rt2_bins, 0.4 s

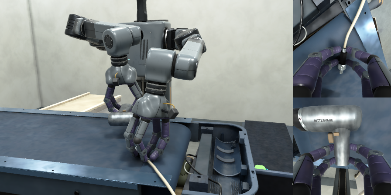R 651 134 291, -17 -1 -99, 21 -98 -3, 37, tips 23 -28 175, 22 27 175, -22 24 175, -22 -25 175. L 875 290 232, 16 -14 -98, 82 -53 21, 12, tips 22 20 176, 22 -12 176, -22 -20 176, -22 20 176. Camera 1568 538 582, -92 -32 -24, -32 95 -3

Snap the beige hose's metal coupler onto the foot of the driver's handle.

0 125 115 145 139 131 228 219 128 128 128 128 128 128 128 128 128 128 128 128 128 128 128 128 128 128 255 128 122 126 128 136 124 128 137 124 128 119 124
